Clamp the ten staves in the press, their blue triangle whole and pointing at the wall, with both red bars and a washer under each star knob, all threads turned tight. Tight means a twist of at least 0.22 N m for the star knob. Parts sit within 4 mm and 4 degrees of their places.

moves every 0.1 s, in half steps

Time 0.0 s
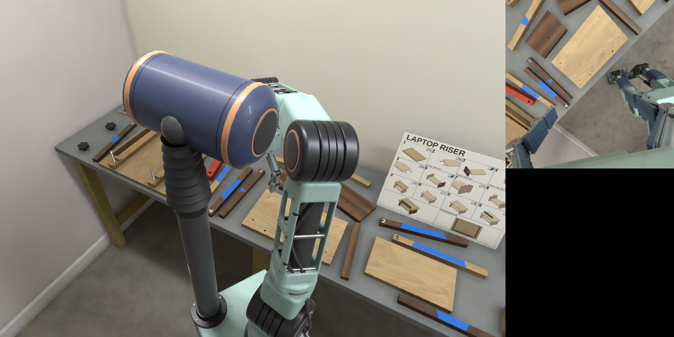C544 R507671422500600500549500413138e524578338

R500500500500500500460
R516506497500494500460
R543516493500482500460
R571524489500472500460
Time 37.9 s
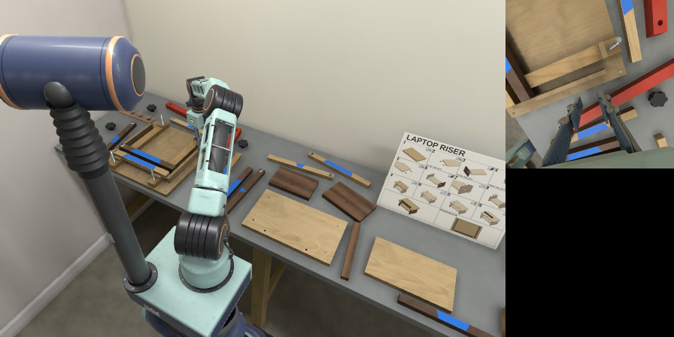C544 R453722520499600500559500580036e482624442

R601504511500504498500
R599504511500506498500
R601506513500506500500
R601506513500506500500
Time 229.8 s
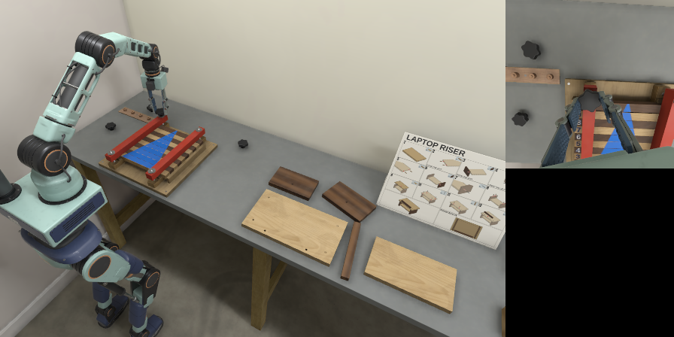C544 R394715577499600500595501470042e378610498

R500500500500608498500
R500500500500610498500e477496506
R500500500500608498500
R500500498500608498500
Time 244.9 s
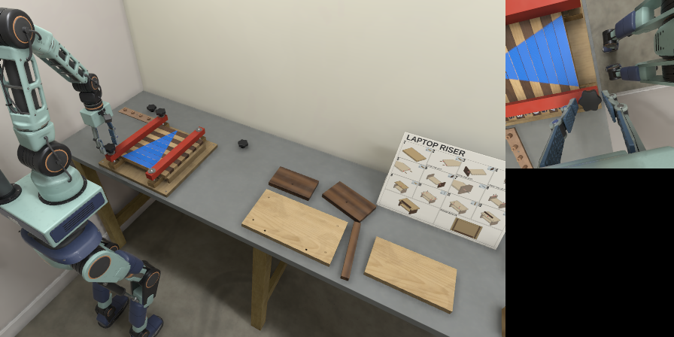C544 R355713508500600500456500410057e350576452

R500502500500384500500
R500500498500384500500
R500500500498382500500
R502500500498384500500
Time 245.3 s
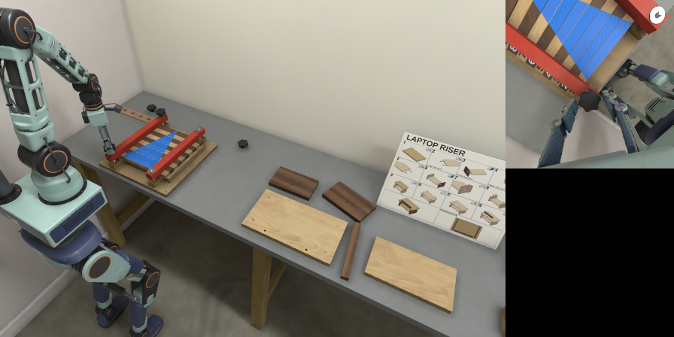C544 R355713508500600500551500414057e351576452

R500502500500384500500
R500500500500384502500
R500500500500384500500
R502502500500382500500
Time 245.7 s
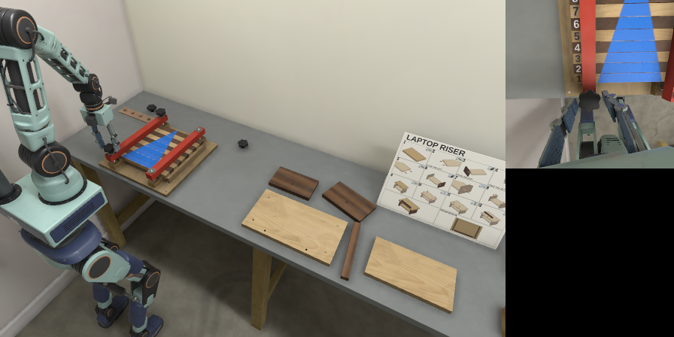C544 R356714508500600500599500483057e352576452

R500500500500386500500
R500500500500384500500
R500500500500384500500
R500500500500384500500e516502501
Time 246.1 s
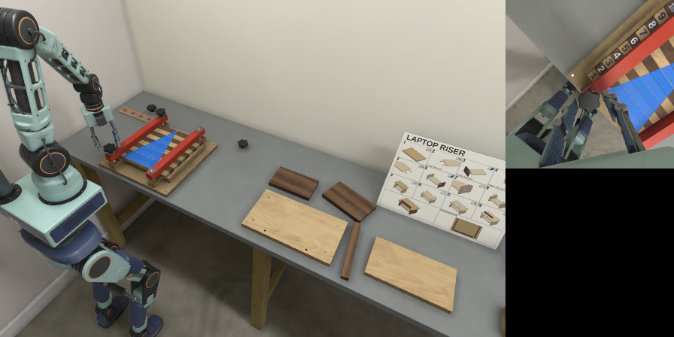C544 R356714508500600500576500565057e353576452

R502500500500386500500
R502500500500386500500
R498502502500384500500
R500502502500386500500
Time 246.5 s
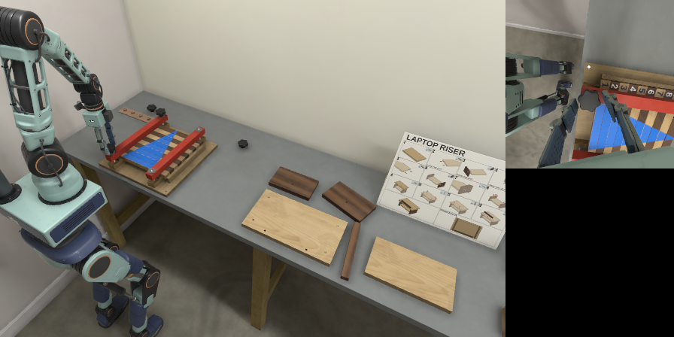C544 R356714509500600500499500600057e356576452

R500500500500386500500
R500500500500384500500
R500500500500386500500
R500500500500414500500
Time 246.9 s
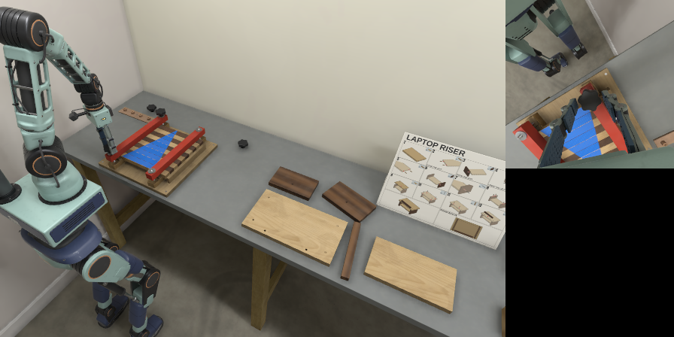C544 R356714509500600500425500566057e359577452

R500500500500460500500
hold
hold
R500500500500502500478
hold
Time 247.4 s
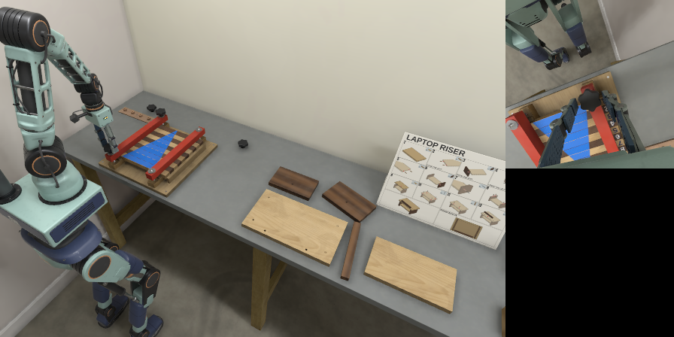C544 R356714509500600500419500559057e360577452

R500500500500500500500
hold
hold
hold
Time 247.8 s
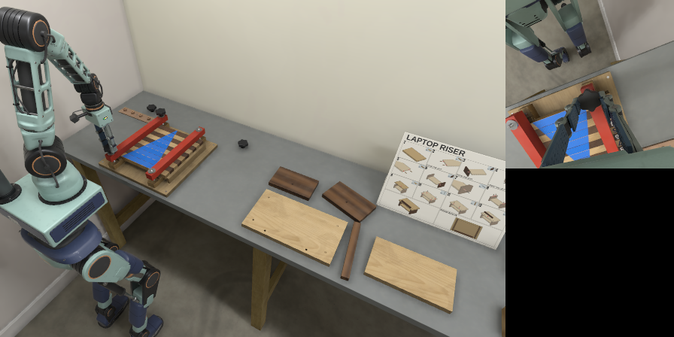C544 R356714509500600500419500559043e360577452

hold
hold
R500500500500510500500
R500500500500554500490
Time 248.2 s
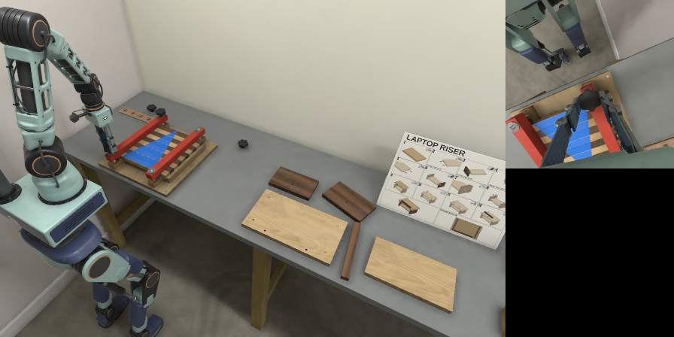C544 R356714509500600500424500566042e360577452

R500500500500594500500
R500500500500612500500
R500500500500614500500
R500500500500616500500
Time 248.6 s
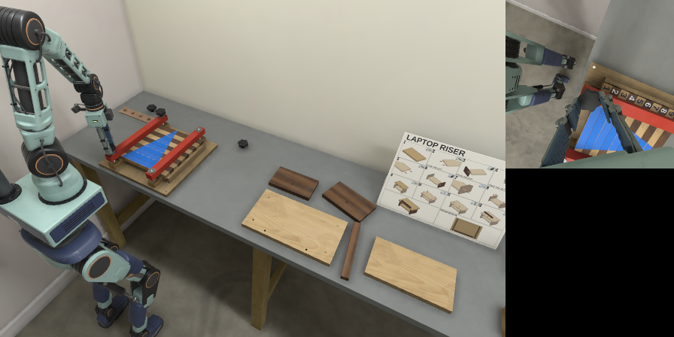C544 R356714508500600500498500600042e356577452

R500500500500616500500
R500500500500616500500
R500500502500616500500
R500500502500616498500
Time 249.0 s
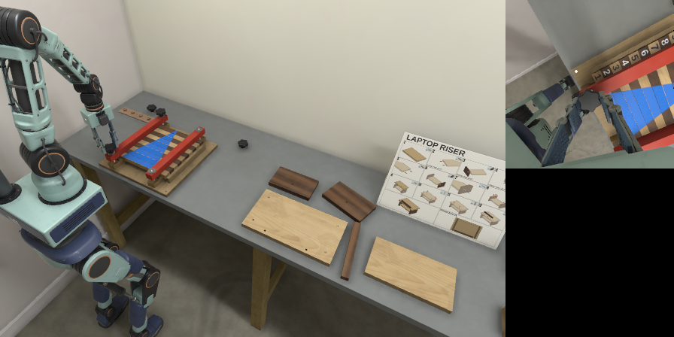C544 R356714508500600500567500574042e354576452

R500500502500616498500
R502500502500616500500
R502500502500616500500
R502500502500614498500
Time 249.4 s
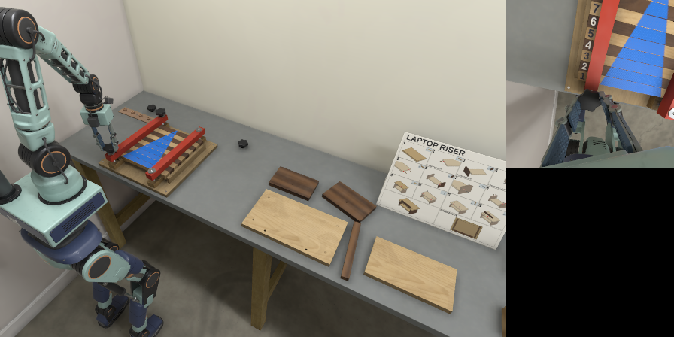C544 R355714508500600500599500485042e352576452

R502500502500616500500
R502500502500616500500
R502500502500618498500
R504500502500616500500
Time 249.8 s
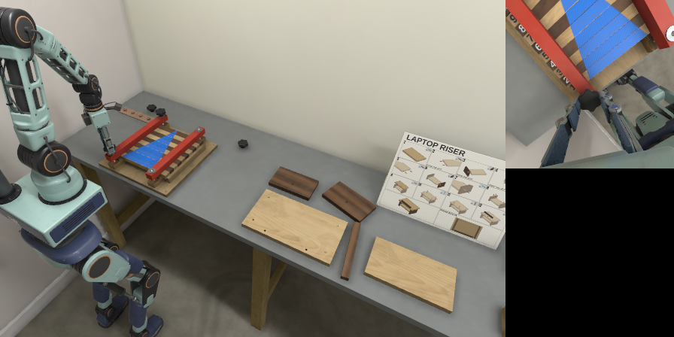C544 R355714508500600500551500414042e351576453

R504500502500616500500
R504500500500616498500
R504500500500616498500
R504500500500614500500
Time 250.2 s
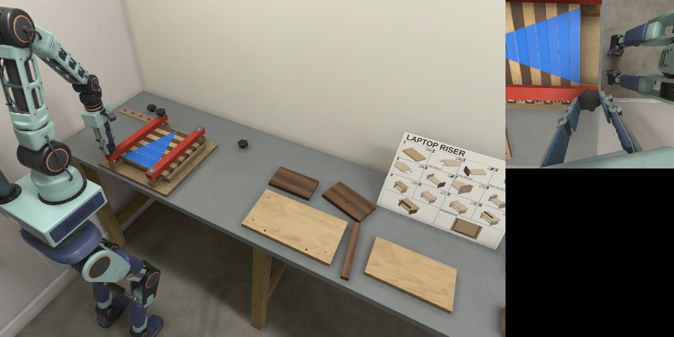C544 R355714508500600500468500405042e350576453

R504500500500614500500
R504500500498616500500
R504500500498604500500
R504500498500562500500
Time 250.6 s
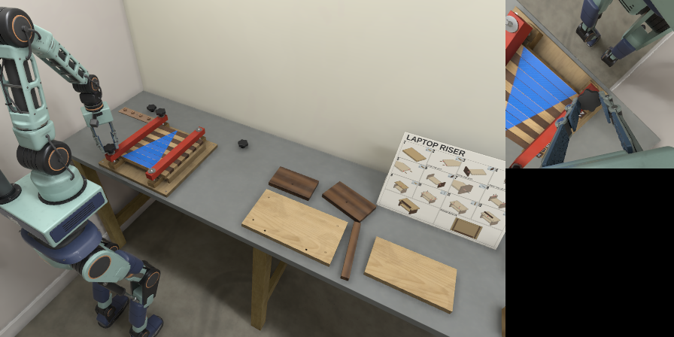C544 R355714509500600501410500456042e349576453

hold
R502500498
hold
R502500498498500500515
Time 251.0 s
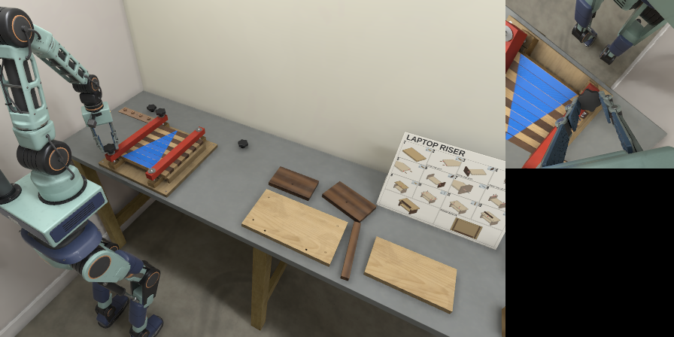C544 R355714509500600501408500460042e349576453

hold
hold
R500500500
R500500500500488500500
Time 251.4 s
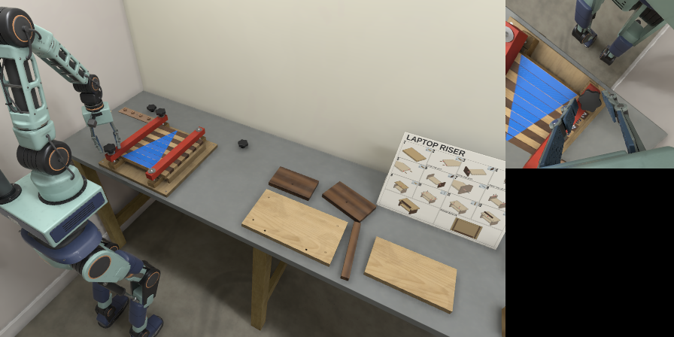C544 R355714509500600500409500459057e349576454

R500500500500446500500
R500500500500404500500
R500500498500388500500
R500500498500386500500
